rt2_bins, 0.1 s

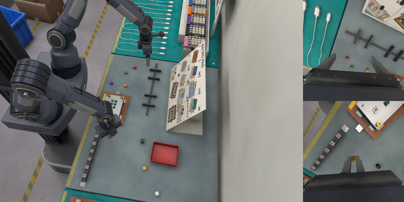R 396 -194 888, 0 -1 -100, 67 75 0, 14. L 477 298 927, 1 0 -100, 34 -94 0, 110. Base. Camera 636 -608 1912, -7 53 -85, 99 16 2

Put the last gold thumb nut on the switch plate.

0 119 141 128 129 128 169 254 128 128 128 128 128 128 1 128 128 128
